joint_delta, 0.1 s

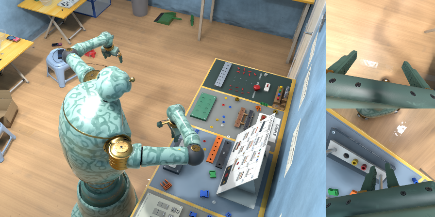R joints 96 21 -95 110 114 -103 118, 429 -43 87, 1 -1 -100, -5 100 -1, 23. L joints 114 112 -108 84 104 -83 46, 290 734 98, 17 19 -97, 73 -68 0, 110. Torso joints 243. Base. Camera -25 -1032 1479, 25 64 -73, 93 -35 1

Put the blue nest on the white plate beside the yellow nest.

R510418497398507516558503 L500500500500501500500500 B500500500
